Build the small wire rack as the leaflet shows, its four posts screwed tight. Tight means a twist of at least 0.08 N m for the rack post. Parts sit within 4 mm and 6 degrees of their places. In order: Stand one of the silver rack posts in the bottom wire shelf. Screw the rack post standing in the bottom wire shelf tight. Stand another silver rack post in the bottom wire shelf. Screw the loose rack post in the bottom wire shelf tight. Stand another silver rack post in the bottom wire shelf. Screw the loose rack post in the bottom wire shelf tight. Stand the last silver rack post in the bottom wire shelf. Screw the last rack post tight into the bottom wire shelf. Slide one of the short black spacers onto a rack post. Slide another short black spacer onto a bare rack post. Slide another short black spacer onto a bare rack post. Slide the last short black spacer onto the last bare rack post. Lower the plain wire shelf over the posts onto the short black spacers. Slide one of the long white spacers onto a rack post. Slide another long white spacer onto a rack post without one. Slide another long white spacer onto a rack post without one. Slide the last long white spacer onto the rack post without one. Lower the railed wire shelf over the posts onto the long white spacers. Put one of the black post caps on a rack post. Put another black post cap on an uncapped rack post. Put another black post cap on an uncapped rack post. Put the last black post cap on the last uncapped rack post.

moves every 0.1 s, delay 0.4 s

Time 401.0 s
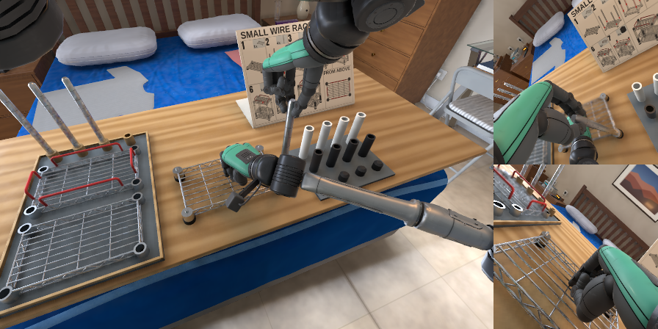C547 R482613344474592530441460570000t521544580i517550625m506544574r490540566l478538560e584570273 L516559339499600500544501410007t516466625i525442626m507444625r490460561l479461555e446506297 E506539

L499501504500555499500e466521497
Ri500501500 L499501504499554499500e478525500
L499501505499553499500t500486495i498509497m500504498r499499499l500499499e489528503
L500501505499552499500e502527506
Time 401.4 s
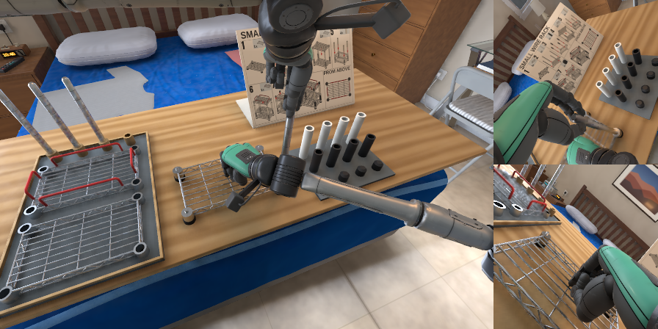C547 R482613344474592530441460570000t521544580i517550625m506544574r490540566l478538560e584570273 L516559340499600501466500406006t516465625i525443626m506445625r490460558l479460552e426510298 E506539

L500501505499554499500e515526509
L501501505498556500500r500498499e530523511
L501501505498557500500e542517511
L501501504498555499500e552508510
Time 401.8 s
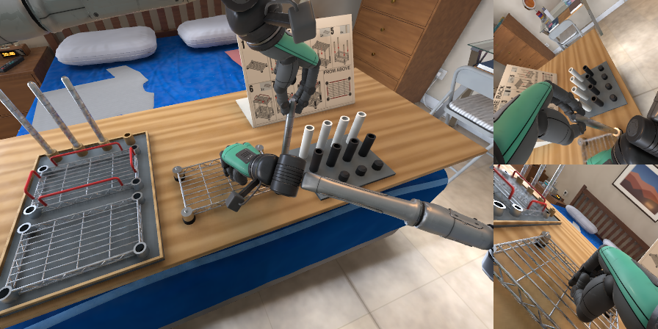C547 R482613343474592530441460570000t521544580i517550625m506544574r490540566l478538560e584570273 L516558340499600502411500455006t516465624i525442626m506445625r490459557l478459551e416519297 E506539

L501501502498546499500e548500505
L501501501498534500500t500491497i498507497m500503499
Lt500497500i499502500m500501500
L500501502499501500500t501500500i500499500m500499500
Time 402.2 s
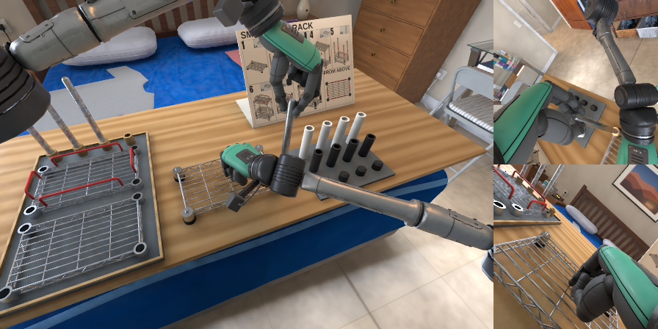C547 R482613343474592530441460570000t521544580i517551625m506544574r490540566l478538560e584570273 L516559341500600502405499530006t516464624i525442626m506445625r490457556l478458551e426528301 E506539

L499501502500485500500t500501500i500498500m500498500
L499501502500473500500t500501500i500498500m500498500e466498498
L498501502500459501500t500502500i500497500m500497500
L498501502500449500500t500506499i500493499m500494500r500501502l500501501
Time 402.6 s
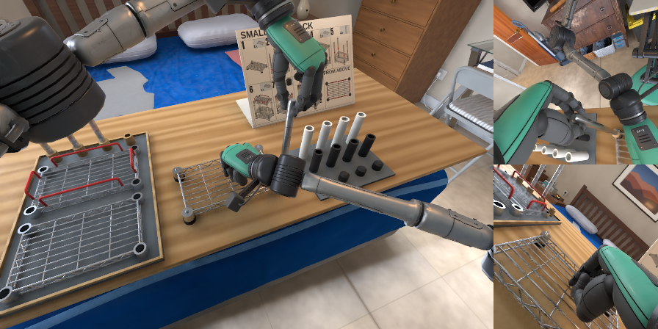C547 R482613344474592530441460570000t521544580i517551625m506544574r490540566l478538560e583570273 L516559340501600500423500564008t515466625i525442626m506444625r490457556l478458551e441528303 E506539

L498500501500445499500i499494499m500493500r500502504l500501504e455483488
L499500500500446499500t500503500i499497500r500503505l500501503
L500500500500447499500i499500500r500501506l501501505
L500501500500448499500l500500503
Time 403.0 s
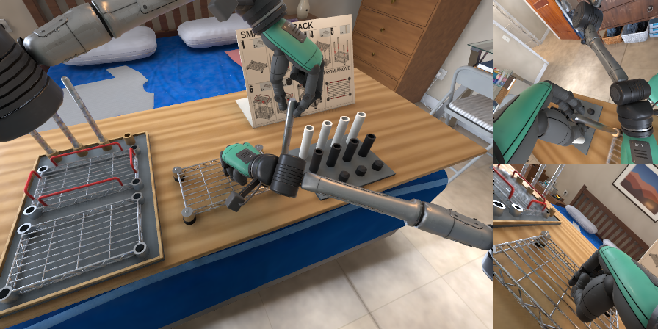C547 R482613343474592530441460570000t521544580i517551625m506544574r490540566l478538560e584570273 L516559341499600501403499526013t515468625i525438626m506441625r490457556l478458551e430527302 E506539

Ri500500499 L500501501499447500500m501499501r500500504l500500503
L500501501499446500500e518469496
L501500501500445500500r500500502l500500501
L500500501500444500500l501500501e538474499
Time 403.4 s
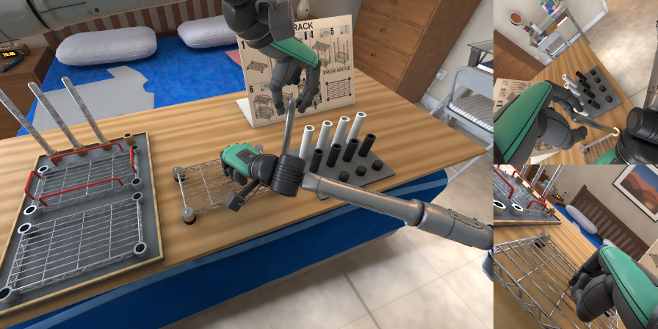C547 R482613344474592530441460570000t521544580i517551625m506544574r490540566l478538560e584570273 L516559340500600501412500453022t515472625i524434626m506435625r490460562l478460556e417519297 E506539

L500501502500442501500r500500501
L500501502500442501500
Ri500499499 L501501501500442501500l500501501e556495500
L501501501499443501500
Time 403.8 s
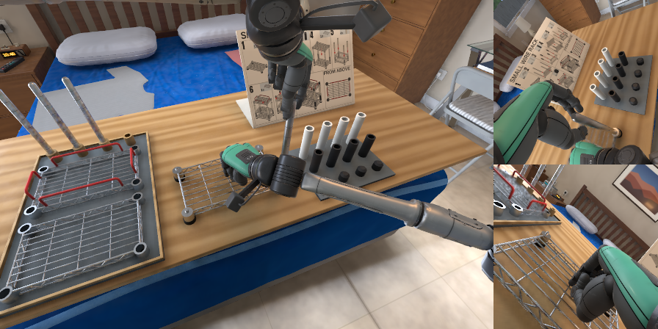C547 R482613344474592530441460570000t521544580i517551625m506544574r490540566l478538560e584570273 L516559340500600501467501405022t515472625i524435625m507434626r490460565l478460558e422507296 E506539

L502500501499443501500
L502501501499443501500t500498500i500502500m500502500e552526501
L501502500499450501500t500495499m500503499e546522498
L500504500498461501500t500499500m500502500e537508491
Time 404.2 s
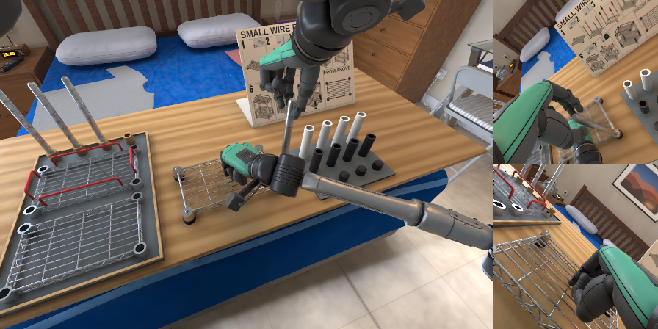C547 R482613343474592530441460570000t521544580i517551625m506544574r490540566l478538560e584570273 L516558339500600501545501411022t515472625i524435625m507434626r490460566l479460559e441502296 E506539

L500502501499474501500e529497488
L500500501499485500500
L500500502500493500500e510497495
hold
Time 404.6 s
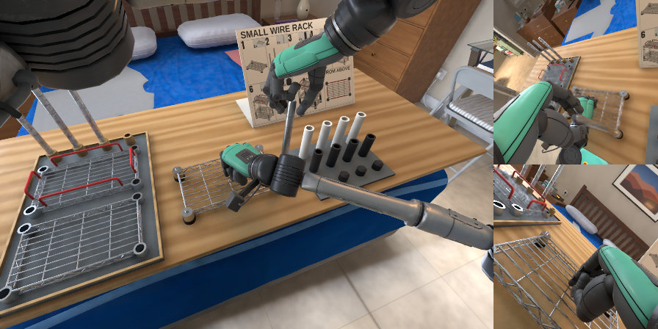C547 R481613343474592530441460570000t521544580i517551625m506544574r490540566l478538560e583570273 L516559339500600500593500464017t515469624i524436626m507436625r490460566l478461559e461509295 E506539

hold
hold
Lt500496500i500504500m500505500
L500501502499501500500t500495500i500505500m500506500
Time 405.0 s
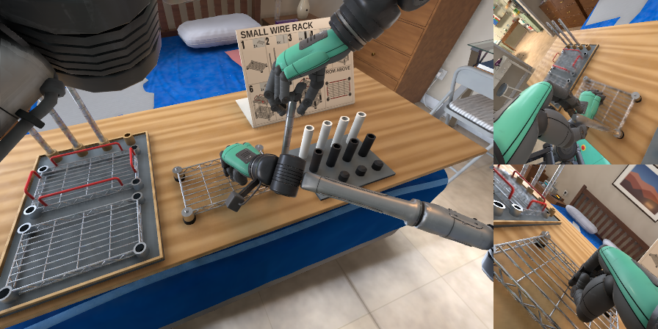C547 R482613343474592530441460570000t521544580i517550625m506544574r490540566l478538560e584570273 L516558339499600500599501483018t515470625i524436625m507436626r490460566l478461559e469508292 E506539

Ri500500499 Lt500495500i500506500m500506500
L500501502500502500500t500495500i500506500m500506500
L500501502500504500500t500500499i499501499m500506499e494501502
L500501502500507499500t500496499i499503499m500502499e491500504
Ri500501500 L500502502499516499500t500491497i499505498m499503497r500500498l501500499e483500507
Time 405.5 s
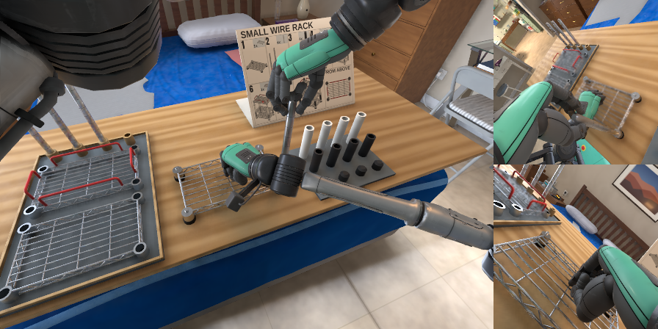C547 R482613343474592530441460570000t521544580i517550625m506544574r490540566l478538560e584570273 L516558339499600500598501482011t515467625i524440626m507441626r490460566l478461559e470507291 E506539

L499501502499526500500t500488497i499507498m499504497r500500497l501500497e474503511
L499501502500539500500
L498501502500550499500i498507498r500500497l501500497e453488507
L498501502500556499500t501489496i498508497r500500497
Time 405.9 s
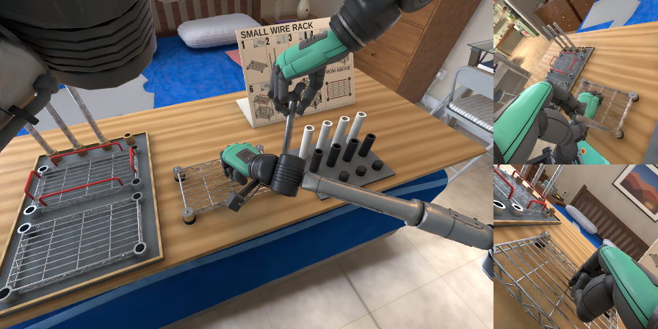C547 R482613344474592530441460570000t521544580i517550625m506544574r490540566l478538560e584570273 L516558339500600500597500475009t516466625i524441626m507444626r490460566l478461559e468507292 E506539

L498501502499557499500t501488496i498509497m500505498r500500497l500500498
L498501503499557500500t501487496r500500497l500500498
L498501503500557500500l500500498
L499501503500557499500r500499497l500499498e450514499
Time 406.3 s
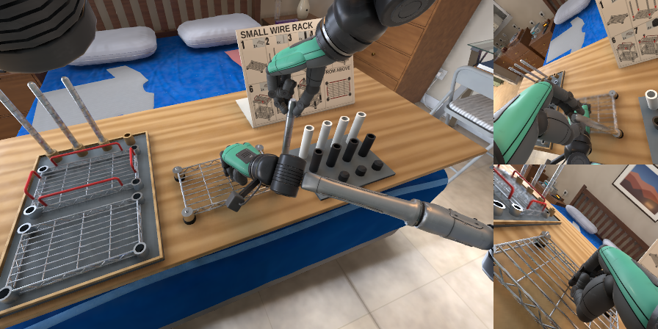C547 R482613344474592530441460570000t521544580i517551625m506544574r490540566l478538560e584570273 L516559339499600500567501426007t515465624i524441626m506445625r490460562l479461556e454506296 E506539

L499501503499556499500
L499501503499555499500
L499501504499555499500r499499499l500499499
L500501504499554499500e485525502
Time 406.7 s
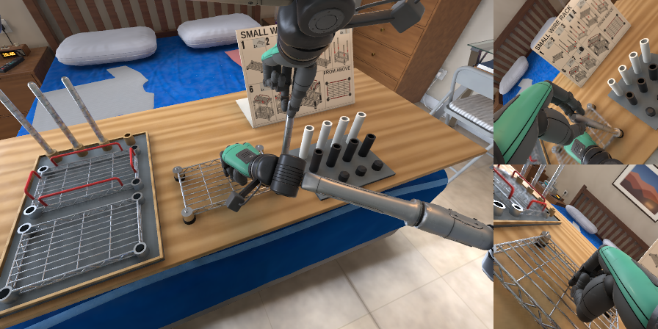C547 R482613343474592530441460570000t521544580i517551625m506544574r490540566l478538560e584570273 L516559339499600501493501400006t515465624i524441626m506445625r490460559l479461553e432506297 E506539

L500501504499552499500
L501501505499552499500r500499499l500499499
L501501504498553500500
L501501504498555500500
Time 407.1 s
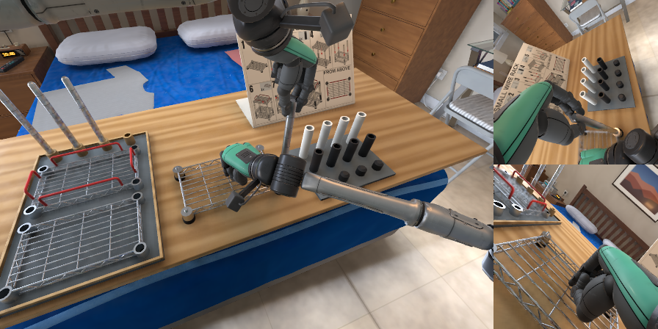C547 R482613343474592530441460570000t521544580i517551625m506544574r490540566l478538560e584570273 L516559340499600501425500434006t515465624i524441626m506445625r490459557l478459552e417515297 E506539

L501501503498557500500e549512511
L501501503498551499500
L501501502498541499500t500488496m500503499r500499500e546496503
L500501501498525500500t500494498i499505498m500502499
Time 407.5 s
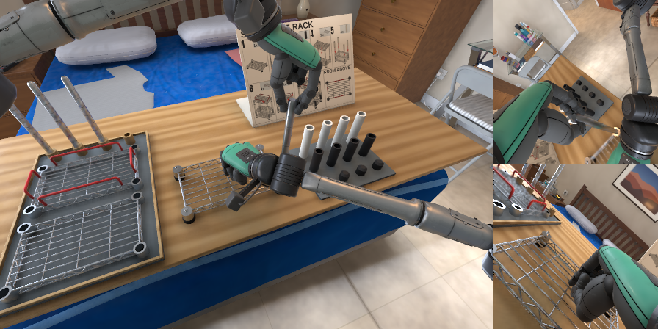C547 R482613343474592530441460570000t521544580i517551625m506544574r490540566l478538560e584570273 L516558340499600502400499501006t516465624i524441626m506445625r490458556l478458551e420525299 E506539

Ri500500499 L500501501499509501500t501500500i500499500m500500499r500501500
L500501502499492501500t500501500m500499500r500501500
L499501502500479500500t500501500i500498500m500498500
L498501502500466500500t500502500i500498500m500497500e460498497
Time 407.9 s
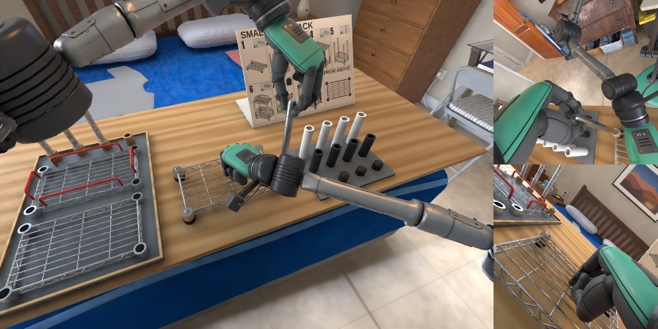C547 R482613344474592530441460570000t521544580i517551625m506544574r490540566l478538560e584570273 L516559340501600501421500561006t515465624i524441626m506445625r490457556l478458551e438528303 E506539

Ri500499499 L498501501500454500500t500503500i500497500m500496500
L498501501500447500500t500506500i500495500m500492501r500502502l500501501
L499501500500445499500t500504500i499497500r500501506l501502505e461478487
L499500500500446499500r500501505l500502504
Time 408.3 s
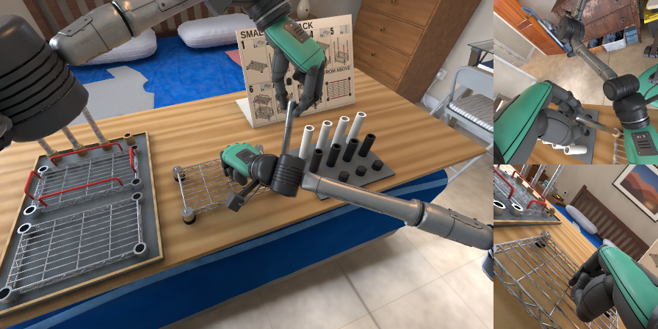C547 R482613343474592530441460570000t521544580i517551625m506544574r490540566l478538560e584570273 L516559340500600501413500549011t515467625i524439626m506443625r490458556l478458551e437528303 E506539

L500500500500447499500l501501506
L500501500499447499500r500500502
L500501501499447500500r500500502l501501504e513468494
Ri500499499 L500501501500446500500r500500502l500500502
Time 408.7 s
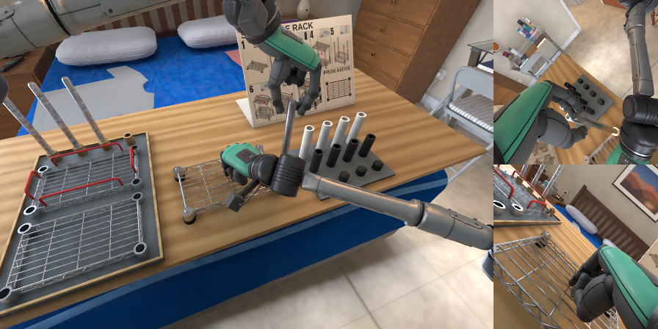C547 R482613344474592530441460570000t521544580i517551625m506544574r490540566l478538560e584570273 L516559340499600501402500478022t515472625i524434626m506436626r490460560l478460554e420523299 E506539

L500500502500444500500r500500502l500500501
L501500502500443500500r500500502e546477500
L501500502500442501500r500500502
L501500501500442501500
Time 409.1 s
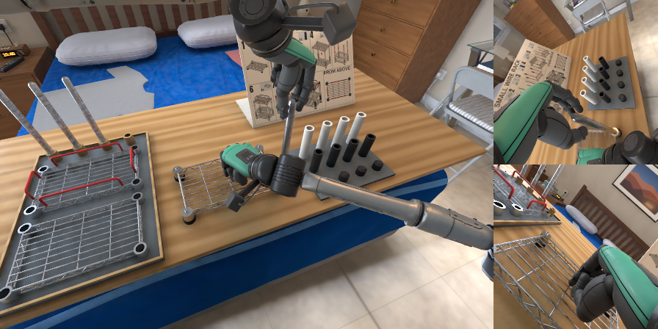C547 R482613343474592530441460570000t521544580i517551625m506544574r490540566l478538560e584570273 L516559340500600500442500419022t515472625i523434626m506435626r490460563l479461559e418510295 E506539

L501502501499442501500e557499499
L501502501499443501500
L502501501499443501500e553519500
L502501500499446501500t500498500i500502500m500501500e547532503
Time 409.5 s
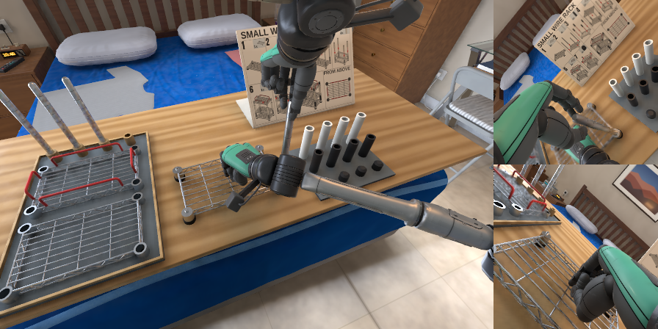C547 R482613344474592530441460570000t521544580i517551625m506544574r490540566l478538560e584570273 L516559340500600501517501401022t515472625i523434626m506435626r490460566l479461559e434501295 E506539

L501503500498455501500e540522497
L500503501498467501500i500501499e534505490
L500501502499480501500
L500499501500489500500e512496493
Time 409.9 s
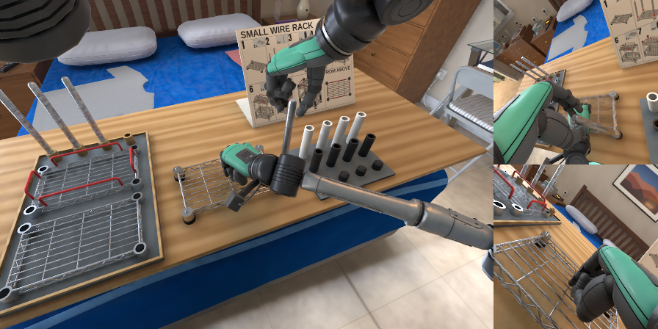C547 R482613344474592530441460570000t521544580i517551625m506544574r490540566l478538560e584570273 L516558339500600501582500443022t515472625i523435626m506435626r490460566l479461559e455503295 E506539

hold
L500501502
hold
hold
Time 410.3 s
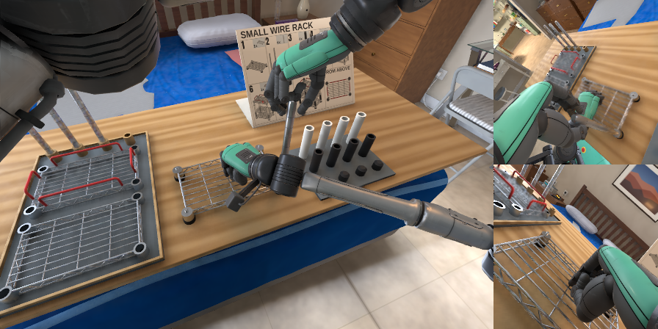C547 R482613344474592530441460570000t521544580i517550625m506544574r490540566l478538560e584570273 L516559339499600500598501481019t516470625i523436625m506436626r490460566l479461559e468508293 E506539

Lt499495500i500503501m500505500
Ri500501500 L500501502500501500500i500504500m500506499
Lt500494500i500505500m500506500
L499501502500502500500t500494500i500506500m500506500
L499501502499504500500t500499500i500501500m500503500
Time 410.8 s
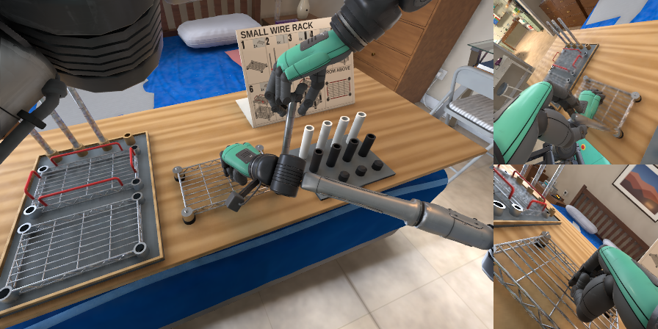C547 R482613343474592530441460570000t521544580i517550625m506544574r490540566l478538560e584570273 L517559339500600500599500483019t516470625i523436625m506436626r490460566l479461559e470508292 E506539

L499501502499507500500t501494498i499503499m500502498e491502504
L500501502499516500500t501489496i499504498m500503497r500500497l500500498e484502507
L499501502500526500500i499505498l501500497e472503511
L498500503500539499500t500490497i499506498m500504499r500500497
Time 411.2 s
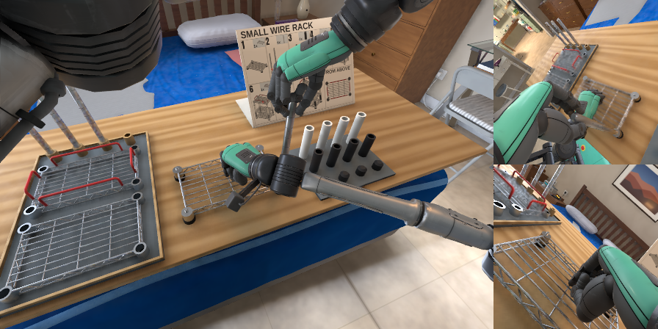C547 R482613343474592530441460570000t521544580i517551625m506544574r490540566l478538560e584570273 L517559339499600500598501482009t515465625i524440626m506442626r490460566l479461559e469508292 E506539

L498500503500550499500t500490497i499507498m500504499r500500497l501499498e454486506
L498500503500556499500t500488496m500505498r500500497l500500498
L498501503500557499500t501487496i499508498r500500497l500500498
L498500503499557499500t501486495r500500497l500500498
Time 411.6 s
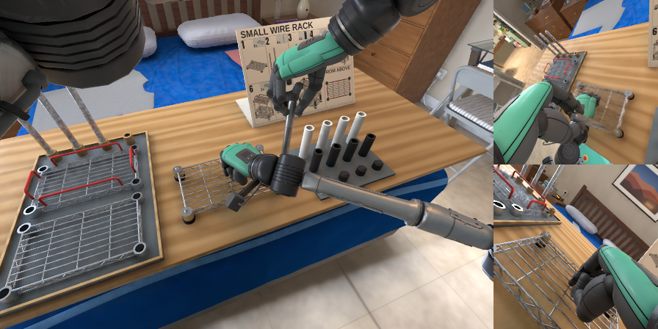C547 R482613343474592530441460570000t521544580i517551625m506544574r490540566l478538560e584570273 L516559339499600500592501461007t516464624i524439626m506443625r490460564l479461558e463508294 E506539

L498500503499557500500l500499498
L499501503499556500500r500499498l500499498
L499501503500556499500i498508497m499505498l500499498e455519498
Ri500500499 L499501503499556499500
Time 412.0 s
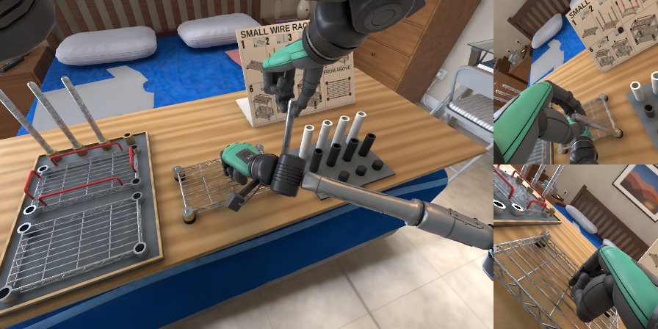C547 R482613343474592530441460570000t521544580i517551625m506544574r490540566l478538560e584570273 L516559339499600500542501409007t515464625i524440626m507444625r490460560l479460555e443504297 E506539

L500501503499555499500r499499499l500499499
L500501504499553499500
L500501504499552499500e497526505
L501501504499553499500t500487496m500504498r500499499e510525508
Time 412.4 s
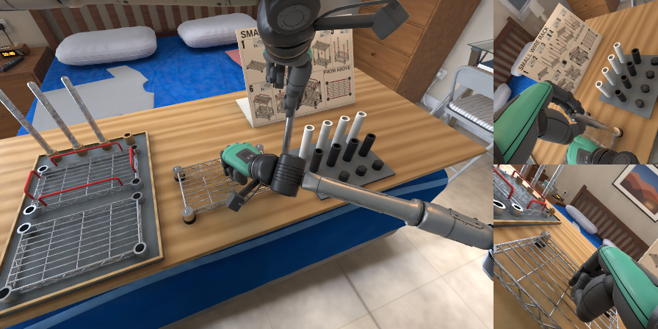C547 R482613343474592530441460570000t521544580i517551625m506544574r490540566l478538560e584570273 L516559340499600501465500407007t515464624i524440626m506444625r491459558l479459552e423510297 E506539

L501501504499554499500e523523511
L501501503498555500500
L502501503498556500500
L502501502498551500500
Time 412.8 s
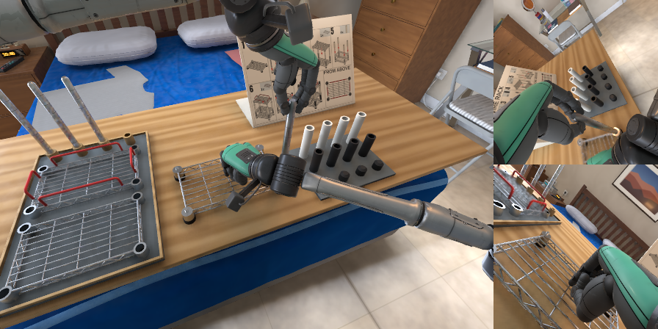C547 R482613343474592530441460570000t521544580i517551625m506544574r490540566l478538560e584570273 L516559340499600501410500456006t516464624i524440626m506444625r490458557l478458551e416520297 E506539

L502501501498541499500r500499499e546496503
L501500500499525500500t500494498i499504499m500501499
L500500500499509501500t501500500i500499500m500499500r500501500
L500500500499493501500t500501500m500499500r500501500
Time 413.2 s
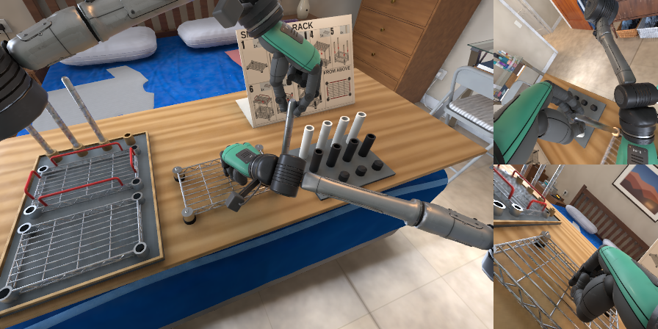C547 R482613343474592530441460570000t521544580i517551625m506544574r490540566l478538560e584570273 L516559341500600502405500530006t516464624i524439626m506444625r490458556l478458551e429528302 E506539

L499501501499480500500t500501500i500498500m500498500
L498501502500466500500t500501500i500498500m500498500
L498501502500454500500t500502500i500496500m500496500e452493493
L498500501500447500500t500506499i500495499m500493500r500500503l500500502
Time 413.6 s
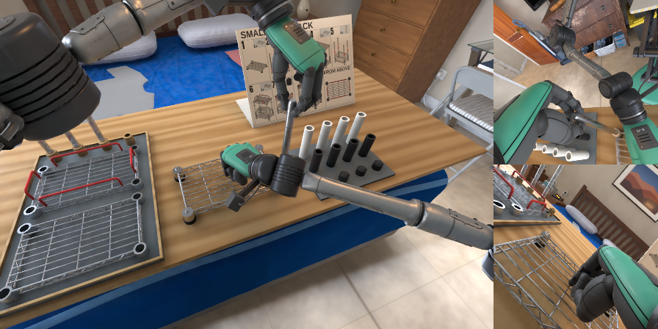C547 R482613344474592530441460570000t521544580i517551625m506544574r490540566l478538560e584570273 L516559341501600501423500564008t516465625i524439626m506444625r490457556l478458551e441527303 E506539

L499501500500445500500i500498500r500501504l500501503
Ri500499499 L499501500500446500500r500502507e474472487
L500501500500447499500t500501500i500501500l501502505
L500500500500448499500r500500504l500501503
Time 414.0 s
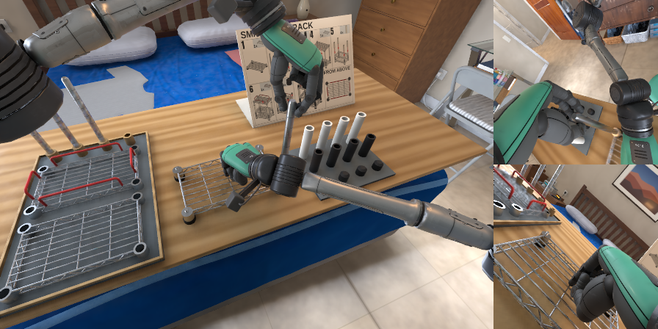C547 R482613343474592530441460570000t521544580i517551625m506544574r490540566l478538560e584570273 L516559341500600501403500526013t515467625i524436626m506441625r490458556l478458551e428527301 E506539

L500501500499447499500r500500502l500500503e513468494
L500500501499445500500r500500502l500500502
L500501502500444500500
L501500502500443501500r500500501e545478500
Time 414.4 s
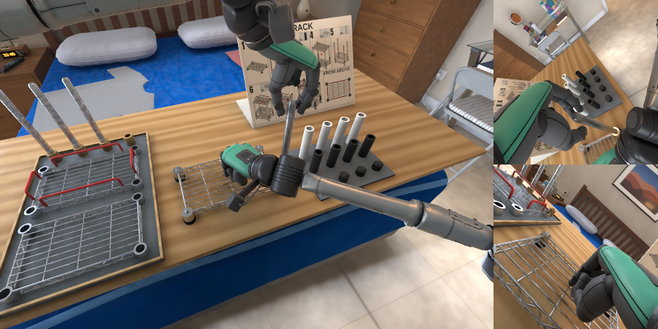C547 R482613344474592530441460570000t521544580i517551625m506544574r490540566l478538560e584570273 L516559340499600501412500453022t515472624i524434626m506435625r490460563l478460555e416517297 E506539

L501501502500442501500
L501500501500442501500l501501501
L501501501499443501500e557498499
Ri500500499 L501501501499443501500
